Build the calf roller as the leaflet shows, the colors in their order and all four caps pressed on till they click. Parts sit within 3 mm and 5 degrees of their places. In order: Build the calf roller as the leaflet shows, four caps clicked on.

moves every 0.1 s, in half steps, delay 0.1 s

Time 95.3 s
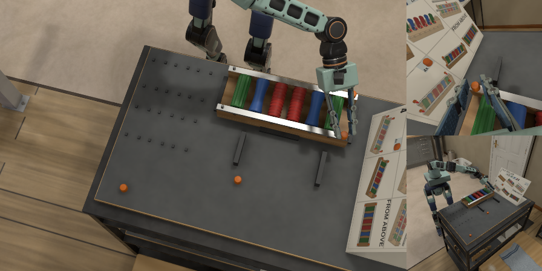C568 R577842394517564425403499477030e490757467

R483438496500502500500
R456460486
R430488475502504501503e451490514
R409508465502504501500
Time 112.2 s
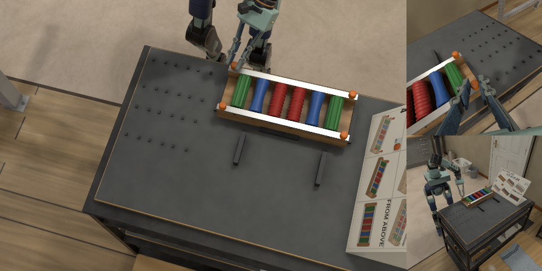C568 R503842450457571444420499560021e465736484

R500510500
R500506500
hold
hold
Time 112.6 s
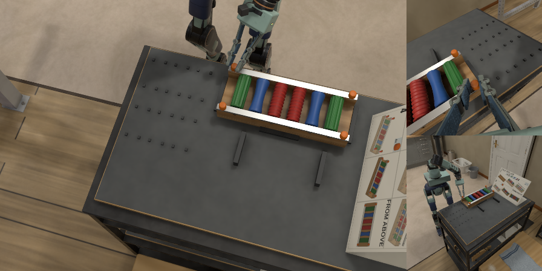C568 R503844450457571444420499560021e466738483

R500506500
R500512500
R500514500
R500518500
hold
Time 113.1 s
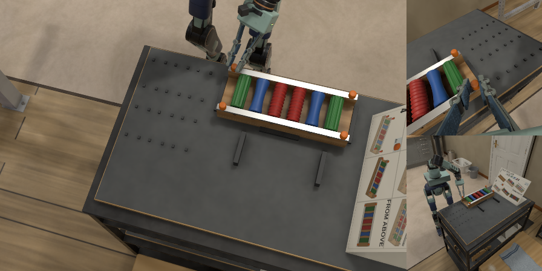C568 R503845450457570443420499560021e467739482

R500516500
R500508500
R500498500
hold
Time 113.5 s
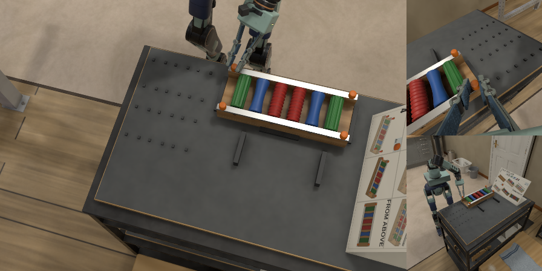C568 R503845450457570443420499560021e467739482

hold
R500494500
hold
hold
